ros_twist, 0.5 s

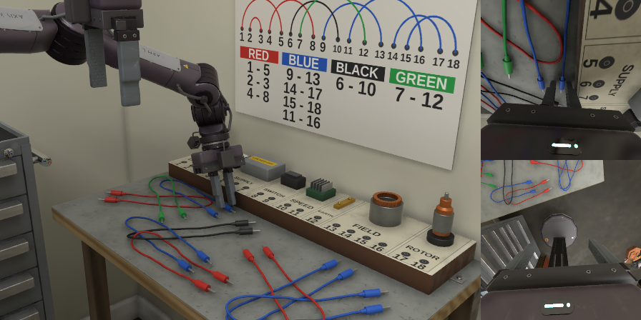R 304 -52 379, 0 0 -100, 0 -100 0, 110. L 642 262 22, 0 -35 -94, 100 4 -1, 19. Base. Camera 106 -675 512, 49 80 -34, 85 -52 0

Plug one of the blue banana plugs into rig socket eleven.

right_twist: {linear: {x: -0.002, y: 0.000, z: 0.000}, angular: {x: 0.00, y: 0.00, z: 0.00}}
right_gripper: {position: 0.110}
left_twist: {linear: {x: -0.001, y: 0.001, z: -0.013}, angular: {x: 0.00, y: 0.00, z: 0.00}}
left_gripper: {position: 0.018}
cmd_vel: {linear: {x: 0.000, y: 0.000}, angular: {z: 0.000}}
